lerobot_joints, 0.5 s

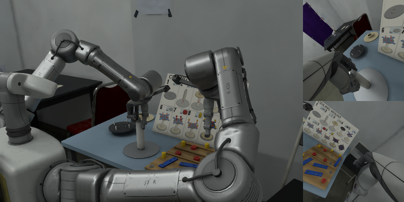R joints 72 97 -32 106 -85 90 -148, 501 -375 237, 0 0 -100, 100 0 0, 104, tips 9 -10 133, 25 112 135, 7 113 135, -11 113 131. L joints 136 29 -111 102 123 -93 158, 561 32 123, 0 0 -100, -16 -99 0, 32, tips 14 -24 134, 26 -72 135, 7 -72 135, -11 -44 71. Torso joints 474. Base. Camera -252 -830 611, 68 66 -31, 68 -73 -5
{"right_j1.pos": 72.0, "right_j2.pos": 96.8, "right_j3.pos": -31.7, "right_j4.pos": 105.7, "right_j5.pos": -85.0, "right_j6.pos": 89.7, "right_j7.pos": -148.1, "right_grip.pos": 100, "right_thumb_x.pos": 8.8, "right_thumb_y.pos": -10.0, "right_thumb_z.pos": 133.1, "right_index_x.pos": 24.9, "right_index_y.pos": 112.2, "right_index_z.pos": 134.9, "right_middle_x.pos": 6.5, "right_middle_y.pos": 112.7, "right_middle_z.pos": 135.3, "right_ring_x.pos": -11.4, "right_ring_y.pos": 113.1, "right_ring_z.pos": 131.3, "left_j1.pos": 136.0, "left_j2.pos": 29.2, "left_j3.pos": -111.1, "left_j4.pos": 102.2, "left_j5.pos": 123.1, "left_j6.pos": -92.5, "left_j7.pos": 158.4, "left_grip.pos": 31, "left_thumb_x.pos": 14.2, "left_thumb_y.pos": -23.8, "left_thumb_z.pos": 134.1, "left_index_x.pos": 25.6, "left_index_y.pos": -71.8, "left_index_z.pos": 135.3, "left_middle_x.pos": 6.6, "left_middle_y.pos": -71.7, "left_middle_z.pos": 135.2, "left_ring_x.pos": -10.9, "left_ring_y.pos": -43.6, "left_ring_z.pos": 71.4, "t1.pos": 473.5, "forward.pos": 0.0, "left.pos": 0.0, "turn_left.pos": 0.0}

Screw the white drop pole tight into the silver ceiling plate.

{"right_j1.pos": 71.9, "right_j2.pos": 96.9, "right_j3.pos": -31.6, "right_j4.pos": 105.7, "right_j5.pos": -84.9, "right_j6.pos": 89.6, "right_j7.pos": -148.1, "right_grip.pos": 100, "right_thumb_x.pos": 8.8, "right_thumb_y.pos": -9.9, "right_thumb_z.pos": 133.1, "right_index_x.pos": 24.9, "right_index_y.pos": 112.2, "right_index_z.pos": 134.9, "right_middle_x.pos": 6.5, "right_middle_y.pos": 112.7, "right_middle_z.pos": 135.4, "right_ring_x.pos": -11.4, "right_ring_y.pos": 113.0, "right_ring_z.pos": 131.4, "left_j1.pos": 136.0, "left_j2.pos": 29.0, "left_j3.pos": -111.0, "left_j4.pos": 101.9, "left_j5.pos": 123.7, "left_j6.pos": -92.8, "left_j7.pos": 158.9, "left_grip.pos": 11, "left_thumb_x.pos": 16.2, "left_thumb_y.pos": -44.8, "left_thumb_z.pos": 129.2, "left_index_x.pos": 23.9, "left_index_y.pos": -60.8, "left_index_z.pos": 132.8, "left_middle_x.pos": 6.7, "left_middle_y.pos": -61.3, "left_middle_z.pos": 132.3, "left_ring_x.pos": -10.9, "left_ring_y.pos": -43.5, "left_ring_z.pos": 68.4, "t1.pos": 473.5, "forward.pos": 0.1, "left.pos": -0.2, "turn_left.pos": 0.0}
